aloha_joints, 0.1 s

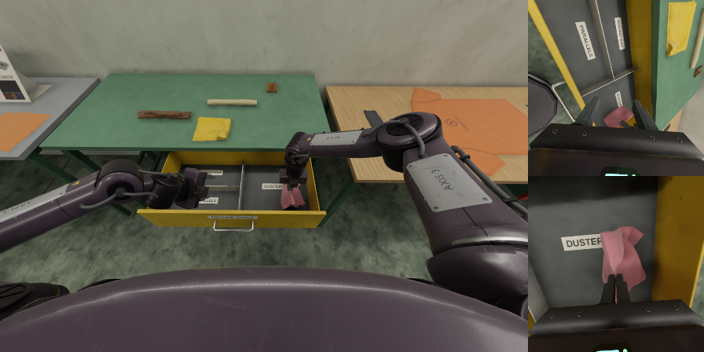R joints 83 13 -128 66 -51 8 -31, 531 -121 789, 0 0 -100, -1 -100 0, 3. L joints 34 74 -53 134 -50 -37 16, 433 192 969, 54 -20 -82, 77 -29 57, 60. Torso joints 794. Base. Head 0 56. Camera 127 1 1493, 55 0 -83, 0 -100 0
[0.601, 1.285, -0.931, 2.342, -0.874, -0.654, 0.271, 0.54, 1.455, 0.232, -2.233, 1.157, -0.889, 0.148, -0.544, 0.03, 0.794, 0.000, 0.000, 0.000, -0.002, 0.978]

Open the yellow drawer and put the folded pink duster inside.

[0.601, 1.286, -0.931, 2.342, -0.873, -0.654, 0.271, 0.54, 1.432, 0.204, -2.233, 1.121, -0.883, 0.150, -0.544, 0.00, 0.794, 0.000, 0.000, 0.000, -0.002, 0.978]
